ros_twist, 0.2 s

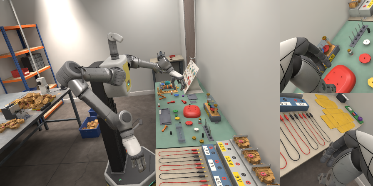R 250 -739 169, 0 0 -100, 43 -90 0, 22, tips 15 31 134, 26 70 136, 7 70 135, -11 43 71. L 518 -30 248, 0 1 -100, -90 43 0, 38, tips 14 -23 134, 25 -78 135, 7 -78 135, -10 -44 71. Base. Camera 394 -1376 807, -13 91 -38, 99 8 -15

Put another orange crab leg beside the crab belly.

right_twist: {linear: {x: 0.000, y: 0.000, z: 0.000}, angular: {x: 0.00, y: 0.00, z: 0.00}}
right_gripper: {position: 0.023}
right_thumb: {thumb_x: 0.000, thumb_y: 0.000, thumb_z: 0.000}
right_index: {index_x: 0.000, index_y: 0.000, index_z: 0.000}
right_middle: {middle_x: 0.000, middle_y: 0.000, middle_z: 0.000}
right_ring: {ring_x: 0.000, ring_y: 0.000, ring_z: 0.000}
left_twist: {linear: {x: -0.143, y: -0.226, z: -0.179}, angular: {x: -0.01, y: 0.01, z: -0.21}}
left_gripper: {position: 0.039}
left_thumb: {thumb_x: 0.000, thumb_y: 0.000, thumb_z: 0.000}
left_index: {index_x: 0.000, index_y: 0.000, index_z: 0.000}
left_middle: {middle_x: 0.000, middle_y: 0.000, middle_z: 0.000}
left_ring: {ring_x: 0.000, ring_y: 0.000, ring_z: 0.000}
cmd_vel: {linear: {x: 0.000, y: 0.000}, angular: {z: 0.00}}
